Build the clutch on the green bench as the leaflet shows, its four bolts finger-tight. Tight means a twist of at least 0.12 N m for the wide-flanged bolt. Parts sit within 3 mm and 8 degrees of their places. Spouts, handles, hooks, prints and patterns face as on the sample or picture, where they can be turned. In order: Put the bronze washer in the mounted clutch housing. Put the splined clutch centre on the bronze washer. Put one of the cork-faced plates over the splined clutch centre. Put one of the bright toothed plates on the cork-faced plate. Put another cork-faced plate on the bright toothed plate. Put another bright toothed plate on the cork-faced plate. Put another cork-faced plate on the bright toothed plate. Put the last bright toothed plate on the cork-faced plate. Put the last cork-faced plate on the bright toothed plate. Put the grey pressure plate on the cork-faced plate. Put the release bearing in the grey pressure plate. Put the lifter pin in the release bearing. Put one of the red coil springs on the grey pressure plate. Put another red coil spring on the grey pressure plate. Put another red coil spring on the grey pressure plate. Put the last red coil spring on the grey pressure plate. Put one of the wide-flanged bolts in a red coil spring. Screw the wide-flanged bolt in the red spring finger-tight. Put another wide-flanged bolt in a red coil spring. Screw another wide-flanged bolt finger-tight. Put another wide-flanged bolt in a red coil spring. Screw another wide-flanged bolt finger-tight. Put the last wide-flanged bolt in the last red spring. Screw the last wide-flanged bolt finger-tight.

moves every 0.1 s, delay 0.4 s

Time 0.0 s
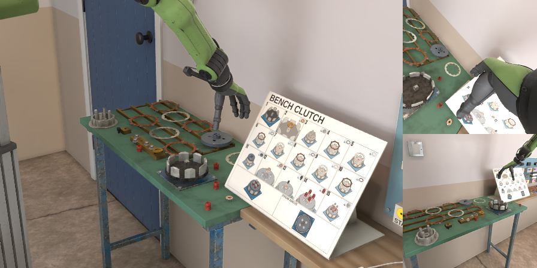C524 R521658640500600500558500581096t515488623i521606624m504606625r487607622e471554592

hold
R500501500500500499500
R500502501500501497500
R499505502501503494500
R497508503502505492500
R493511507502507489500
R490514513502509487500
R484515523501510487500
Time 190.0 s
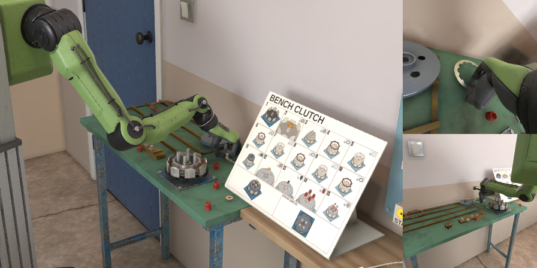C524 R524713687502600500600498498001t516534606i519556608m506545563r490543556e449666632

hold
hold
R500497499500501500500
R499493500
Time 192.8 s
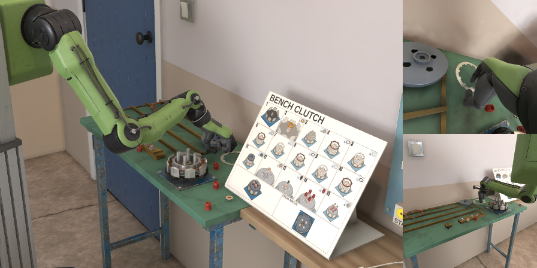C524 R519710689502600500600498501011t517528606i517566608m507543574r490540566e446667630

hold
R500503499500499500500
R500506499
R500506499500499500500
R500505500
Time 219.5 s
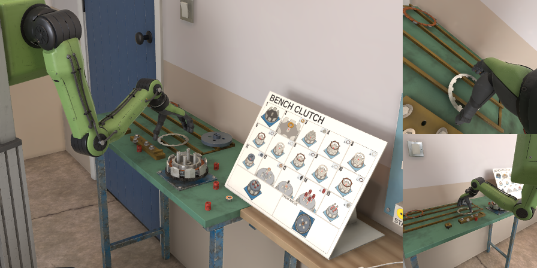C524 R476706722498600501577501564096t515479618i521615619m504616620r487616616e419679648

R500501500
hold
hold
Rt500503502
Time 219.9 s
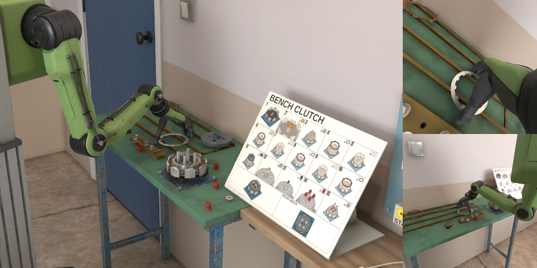C524 R476711723498600501576501564096t515479618i521615619m504616620r487616616e418679647

Rt500505503
Rt500504502
Rt501506503
Rt501505502
Rt500506502
Rt500507502
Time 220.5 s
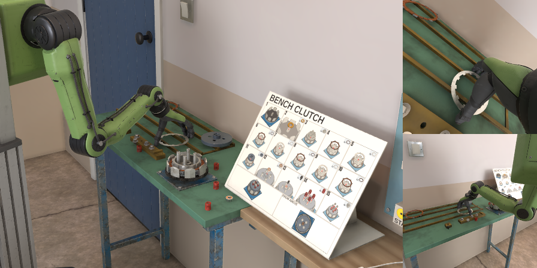C524 R476711723498600501576501564096t515481620i521615619m504616620r487616616e418679647

Rt500507502
Rt500507502
Rt500508502
Rt499508502
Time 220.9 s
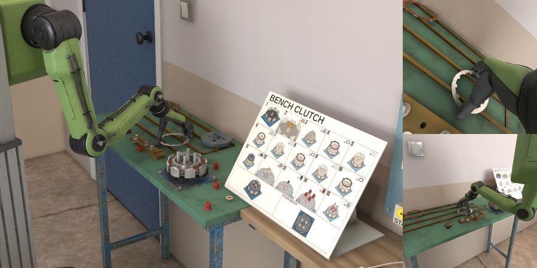C524 R476711723498600501576501564096t516487623i521615619m504616620r487616616e418679647

Rm500499500
Ri500499500
Rt500505501
Rt500506501i501497501m500497501r499497501
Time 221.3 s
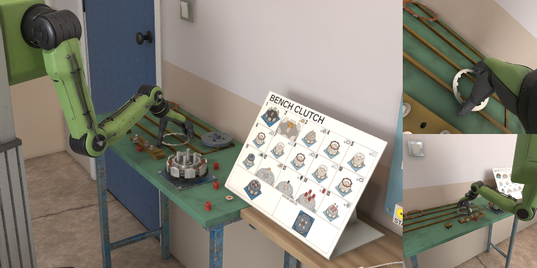C524 R476711723498600501576501564096t515494624i521615619m504616620r487616616e418679647

hold
Rt500505501i502497502r499497501
Rr499497501
Rt500504501i501497501r499497501
Rr499497501
Rr499497501
hold
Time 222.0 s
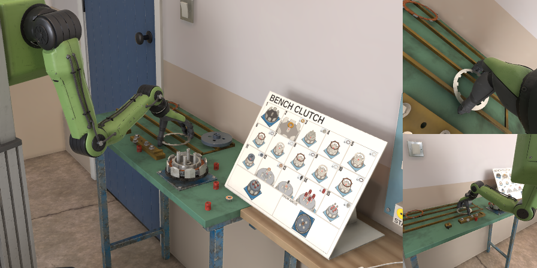C524 R476711723498600501576501564096t515495625i523615619m504616620r486614617e418679647

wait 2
R500499500
R500497500
R500494500
R500491500
R500489500
R500490500
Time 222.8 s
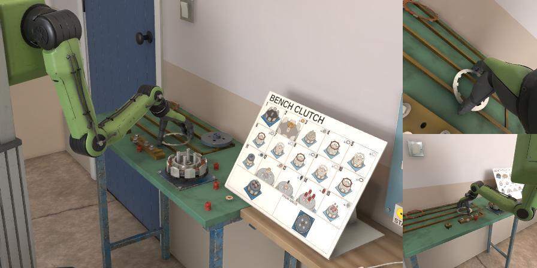C524 R476711723498600501576501564096t515494625i523614619m504616620r485612617e418679647

R500494500
R500498500
hold
hold
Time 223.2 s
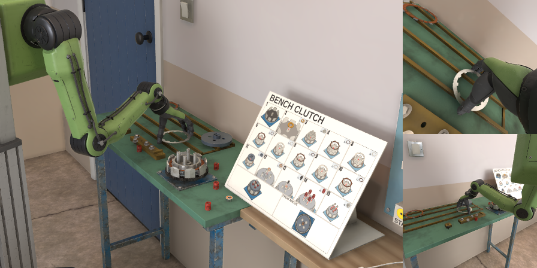C524 R476708723498600501577501564096t515494625i523614619m504616620r485612617e419679648

R500497500
R500493500501501500500
R500489500
R499486500
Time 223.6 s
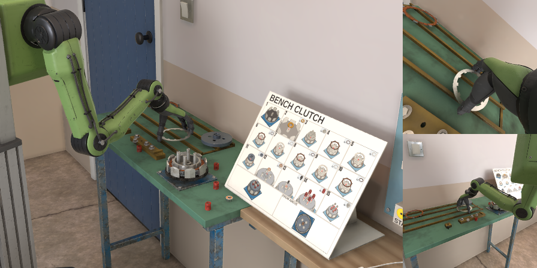C524 R476706723498600501577501564096t515494625i523614619m504616620r485612617e419679648

R498478500499500501500
R497471500
R492469501499499501500
R488474501499497501500
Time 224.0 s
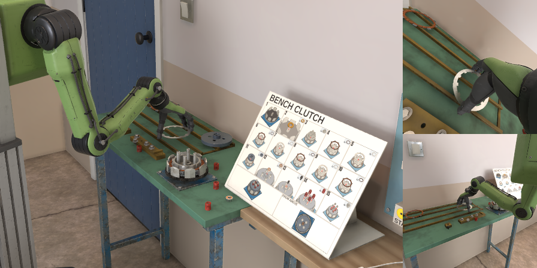C524 R476703723498600502577500563096t515494625i523614619m504616620r485612617e420679648

R487484501499496501500
R489494501499496500500
R494499501
hold
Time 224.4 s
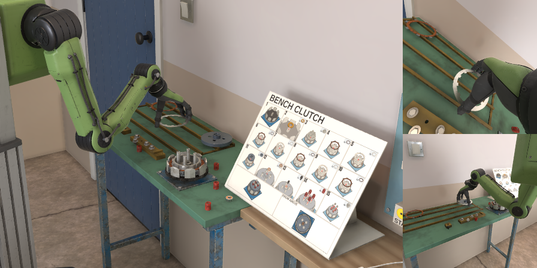C524 R474692723497600501577502564096t515494625i523614619m504616620r485612617e422678652

hold
B500500499
B500500492
R499500500500500500500 B500500479
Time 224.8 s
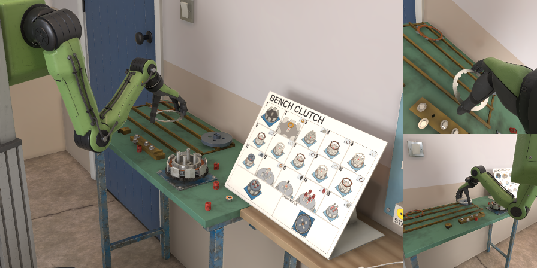C524 R470689723497600500574502568096t515494625i523614619m504616620r485612617e420678654

B500500464
R500500499 B500500450
B500500439
R500499499500501500500 B500500431
R500499499 B500500426
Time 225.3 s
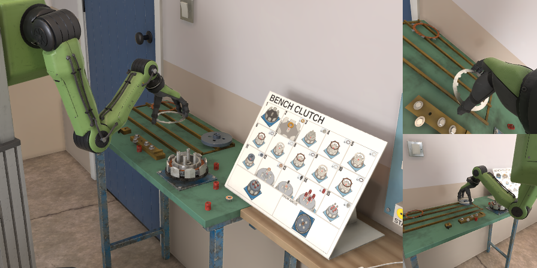C524 R473689719497600500576503565096t515494625i523614619m504616620r485612617e420678653

B500500425
B500500427
B500500432
B500500440
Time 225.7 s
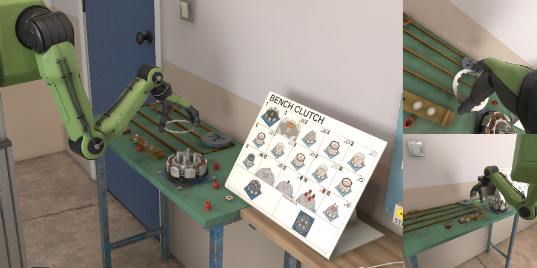C524 R482689697496600501587503549096t515494625i523614619m504616620r485612617e418678642

B500500451
B500500464
R500500501 B500500479
hold
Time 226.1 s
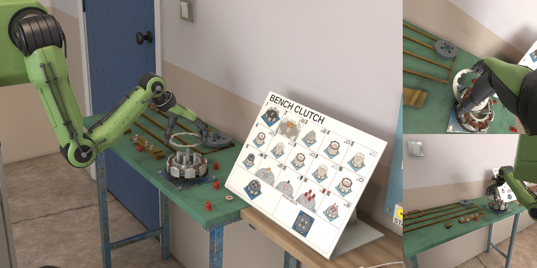C524 R488689670497600502595503530096t515494625i523614619m504616620r485612617e414678630

R500500501
hold
hold
hold
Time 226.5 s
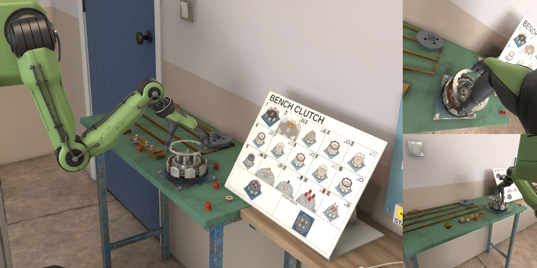C524 R488689658497600502598503521096t515494625i523614619m504616620r485612617e410678624

R500503500500500500500
R501507500
R501509500
R500509500
R500510500
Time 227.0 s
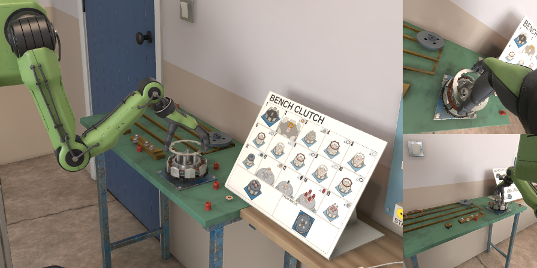C524 R488689659497600502598503521096t515494625i523614619m504616620r485612617e410678624

R500510501
R500508501
R500506500
R500503500
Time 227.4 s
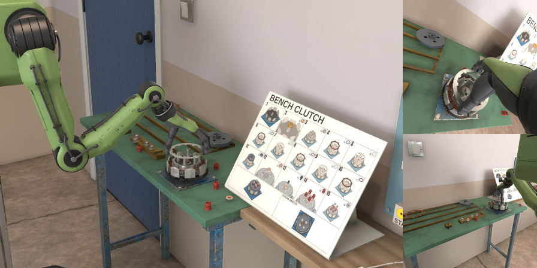C524 R489692659497600502598503521096t515494625i523614619m504616620r485612617e409678624

R500501500
hold
hold
hold
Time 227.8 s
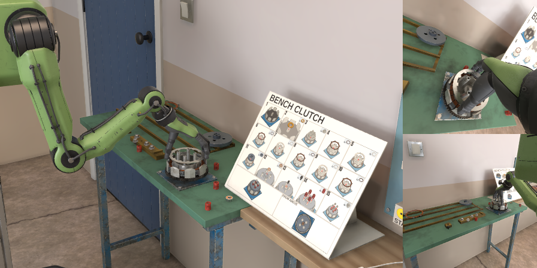C524 R489696659497600502598503521096t515494625i523614619m504616620r485612617e407679623

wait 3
Rt498493498i501501499m500503499r499503499
R499500499i501502499
Rt498493498i502503499m501503499r499503499
R500500500t499494498i500503499m501503499r500503499
Ri499503499m500503499r501503499
Rt500498499i499503498r501503499
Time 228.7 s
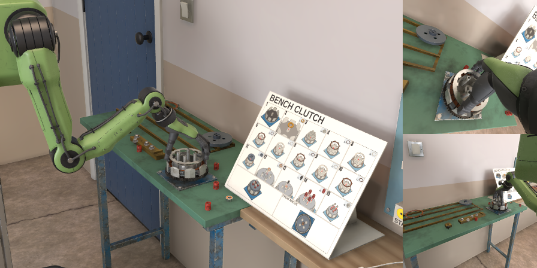C524 R489696659497600502598503521096t515493624i523614619m504616620r485612617e407679623

Ri499503498m500501500r501503499
Ri500503498r501503498
Rt500502501i500503499m500500501r500503498
Ri500503499r500503499
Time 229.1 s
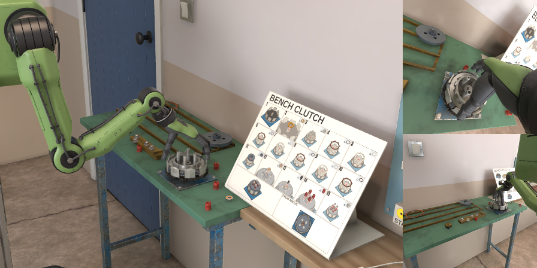C524 R489696659497600502598503521096t513485622i524618618m505620619r484617616e407679623

Ri500503498r500501500
Rt500499500i500503498m500501500r500501500
Rt502505502i497487507m500488504r502491505
R499496500500499499500t502514502i497480511m500480506r502483508
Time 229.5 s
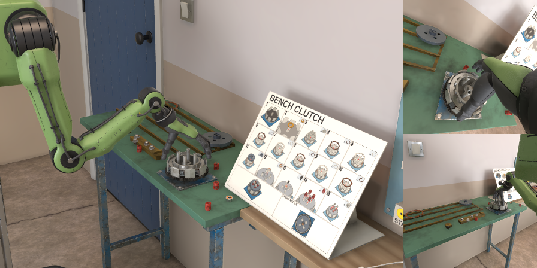C524 R489696659497600502598503521096t513484621i524622615m504621619r485620614e407679623

R499491500500499497500i498481510m500482505r502483507
R498485500500497493500t501512501i500484505m500488502r501486503
R498480499501496490500t500493498i500488501m500488500r500489501
R498482499501497491500t500487498i500489500m500488500r500488500
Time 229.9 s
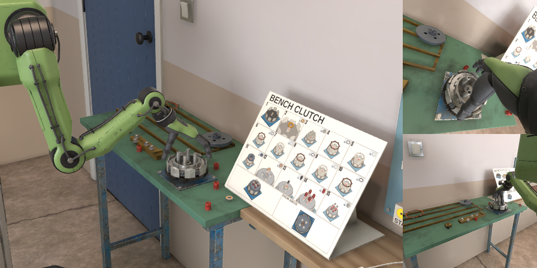C524 R489696659497600502598503521096t514486622i523622616m504619621r486620615e407679623

R499488500500498494500t500490499i500489500m500488500r500488500
R500495500500498497500t500503501i500494500m500495500r500489500
Rt500509501i500495500m500495500r500495500
R500500500t500511501i500496500r500497500
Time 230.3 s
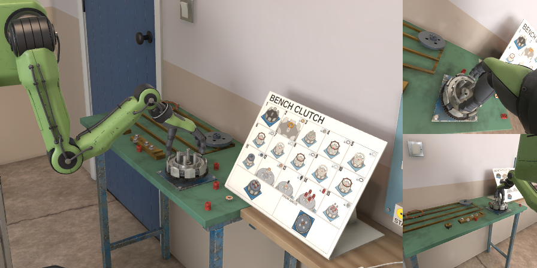C524 R488690659506600503597494525083t515500625i521597626m504597625r488599622e405679622

Rt500512500i500497500
Rt500511500
Rt500510501i500493500m500496500
Rt500502500i501500500m499500500 B500500504
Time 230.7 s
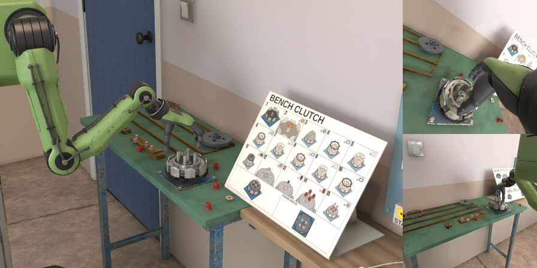C524 R488687658512599503595488527077t515495624i521587625m504587625r487586622e404679621

Rt500507500i500497500m500498500 B500500512
Rt500500499i500503500m500502500 B500500521
R500500501 B500500530
Ri500503500 B500500537
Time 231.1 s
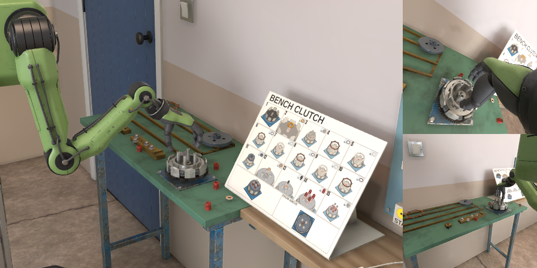C524 R488687658511599503595488527060t515508625i521583625m504583625r488585622e404679621

B500500545
B500500551
R500500501 B500500558
B500500563
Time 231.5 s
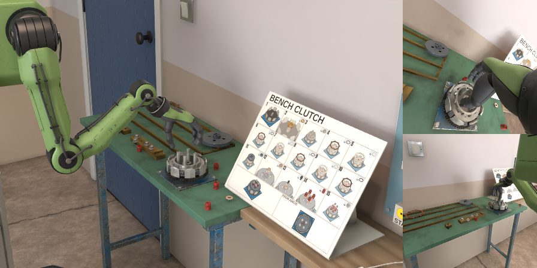C524 R488687665511599504594488532058t515511624i521583625m504584625r488585622e406679623

B500500569
B500500573
B500500578
B500500581
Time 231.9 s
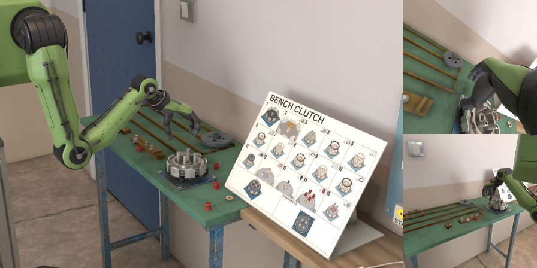C524 R486687684510599506588488546060t515510624i521584625m504584625r488585622e410679631

B500500583
B500500584
R499500500 B500500586
B500500586
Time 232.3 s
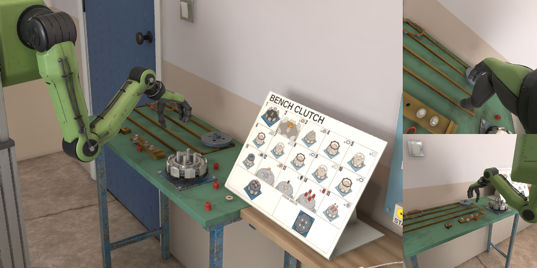C524 R477687711509599508576488564060t515510624i521584625m504584625r488585622e415679642

B500500585
B500500583
B500500581
B500500577
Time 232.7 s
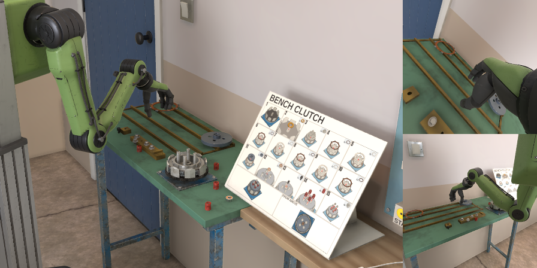C524 R460687738507599510558488580060t515510624i521584625m504584625r488585622e417679656

B500500573
B500500568
B500500562
B500500556
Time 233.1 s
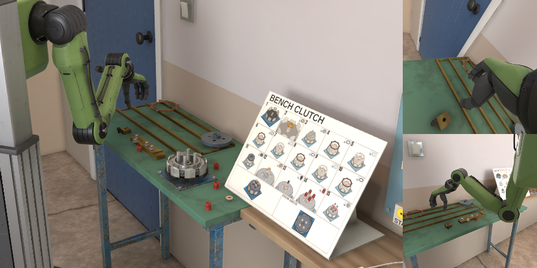C524 R437687760504599511537488592060t515510624i521584625m504584625r488585622e415679670

B500500550
B500500543
B500500536
R501500500 B500500528
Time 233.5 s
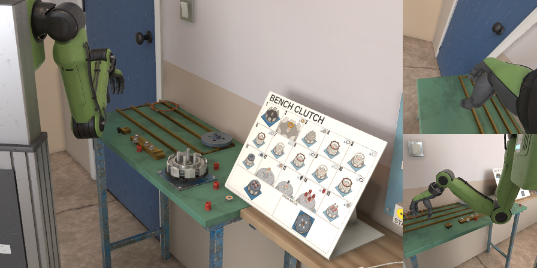C524 R415687774502599512517488598060t515510624i521584625m504584625r488585622e411679681

B500500520
B500500511
R500500499
hold
